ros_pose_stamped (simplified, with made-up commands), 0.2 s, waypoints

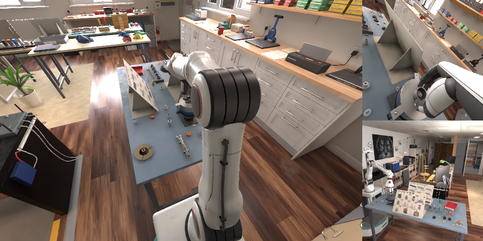R 661 -192 175, 0 0 -100, 52 -85 0, 37, tips 21 37 176, 34 94 178, 9 95 177, -14 60 79, -31 60 72. Base. Head -22 45. Camera 17 125 689, 66 -27 -71, -37 -93 0
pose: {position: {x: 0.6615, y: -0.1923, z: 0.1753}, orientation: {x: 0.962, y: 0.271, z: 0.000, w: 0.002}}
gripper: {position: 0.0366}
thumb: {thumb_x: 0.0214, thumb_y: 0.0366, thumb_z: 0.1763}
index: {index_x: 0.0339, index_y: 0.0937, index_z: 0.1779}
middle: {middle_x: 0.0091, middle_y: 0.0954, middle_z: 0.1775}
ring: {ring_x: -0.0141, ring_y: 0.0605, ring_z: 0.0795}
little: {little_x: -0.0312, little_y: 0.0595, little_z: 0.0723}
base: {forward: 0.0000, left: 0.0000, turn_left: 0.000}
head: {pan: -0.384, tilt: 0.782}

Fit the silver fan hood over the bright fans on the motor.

pose: {position: {x: 0.6613, y: -0.1928, z: 0.1703}, orientation: {x: 0.962, y: 0.271, z: 0.000, w: 0.002}}
gripper: {position: 0.0217}
thumb: {thumb_x: 0.0235, thumb_y: 0.0616, thumb_z: 0.1693}
index: {index_x: 0.0319, index_y: 0.0801, index_z: 0.1741}
middle: {middle_x: 0.0087, middle_y: 0.0837, middle_z: 0.1735}
ring: {ring_x: -0.0142, ring_y: 0.0603, ring_z: 0.0794}
little: {little_x: -0.0305, little_y: 0.0593, little_z: 0.0727}
base: {forward: 0.0000, left: 0.0001, turn_left: 0.000}
